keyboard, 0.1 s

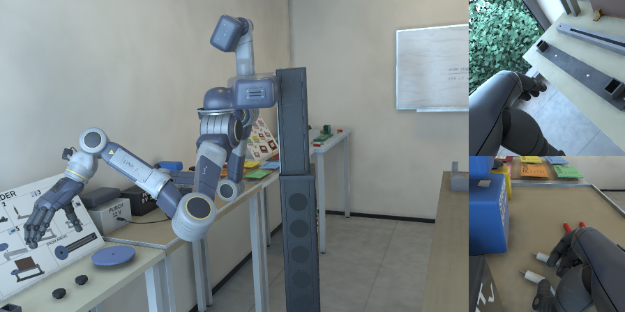R -292 592 1992, -25 83 50, 79 -12 60, 9, tips 18 30 106, 18 65 108, 6 43 74, -10 40 66, -22 39 59. L -454 368 1016, -7 100 2, 70 4 71, 96, tips 15 12 123, 21 -106 124, 4 -106 125, -13 -107 122, -28 -104 102. Base. Camera 610, -1 20 98, 100 7 0

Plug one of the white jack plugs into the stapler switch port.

R> a1 f5 w2 x1
